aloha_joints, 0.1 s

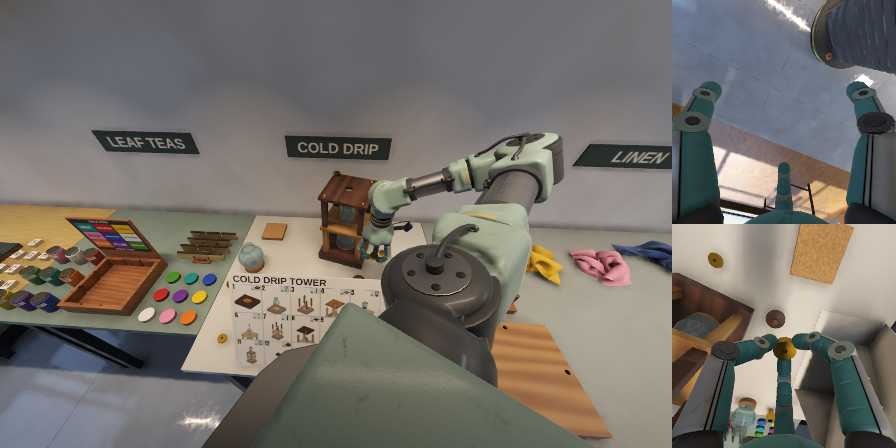R joints 72 105 -103 121 97 -72 -62, 218 -529 196, 0 -1 -100, -20 98 -1, 21, tips 0 -17 146, 16 10 146, -17 10 146. L joints 110 26 68 127 33 109 79, 94 538 450, 0 0 -100, 0 -100 0, 142, tips 0 82 147, 71 -41 147, -71 -41 147. Torso joints 493. Base. Head -57 43. Camera 68 -70 773, 40 -61 -69, -84 -55 0
[1.921, 0.447, 1.179, 2.210, 0.570, 1.900, 1.384, 1.00, 0.000, 0.082, 0.147, 0.071, -0.041, 0.147, -0.071, -0.041, 0.147, 1.251, 1.827, -1.796, 2.112, 1.687, -1.259, -1.090, 0.15, 0.000, -0.017, 0.146, 0.016, 0.010, 0.146, -0.017, 0.010, 0.146, 0.493, 0.000, 0.000, 0.000, -0.991, 0.755]

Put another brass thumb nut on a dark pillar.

[1.917, 0.448, 1.184, 2.213, 0.575, 1.899, 1.383, 1.00, 0.000, 0.082, 0.147, 0.071, -0.041, 0.147, -0.071, -0.041, 0.147, 1.327, 1.874, -1.596, 2.016, 1.977, -1.551, -1.392, 0.05, 0.000, -0.010, 0.143, 0.007, 0.005, 0.141, -0.007, 0.004, 0.141, 0.495, 0.000, 0.000, 0.000, -0.990, 0.755]
